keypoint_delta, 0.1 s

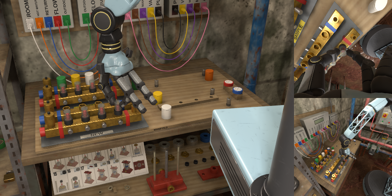R -110 514 928, 4 100 -2, 83 -5 -56, 17, tips 0 -21 177, 30 126 156, 0 19 178, -30 126 156. Camera 630, -1 48 88, 100 2 0

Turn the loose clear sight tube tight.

R501500500512499492486501507t500510496i500501499m500486495r500501499
